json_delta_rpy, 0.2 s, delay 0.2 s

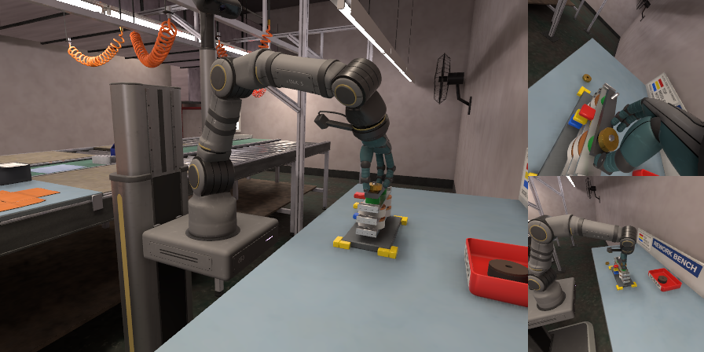R 482 -24 120, 0 0 -100, 34 94 0, 46, tips 12 10 104, 18 68 105, 3 67 105. Base. Camera 582 -698 258, -45 87 -19, 89 46 0

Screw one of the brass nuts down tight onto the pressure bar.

{"arm": {"position": {"x": 1.0, "y": 0.0, "z": -1.2}, "grip": 0.43, "thumb": {"thumb_x": 0.0, "thumb_y": 4.1, "thumb_z": 0.0}, "index": {"index_x": 0.0, "index_y": -4.6, "index_z": 0.8}, "middle": {"middle_x": 0.0, "middle_y": -4.0, "middle_z": 0.0}}}
